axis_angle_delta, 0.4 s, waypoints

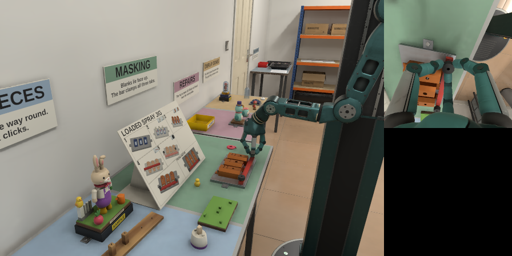R 26 -398 53, 0 0 -100, 30 95 0, 21, tips 0 -19 152, 17 10 152, -16 9 152. Base. Camera 1179 -212 601, -86 -36 -36, -39 92 0

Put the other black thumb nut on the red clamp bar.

position: 0.0 0.0 -0.6; rotation: 0.33 -0.93 0.13 0.6; gripper: 0.7; thumb: 0.0 0.7 -0.3; index: -0.8 -0.8 -0.4; middle: 0.9 -0.6 -0.4
base: 0.0 0.0 0.0
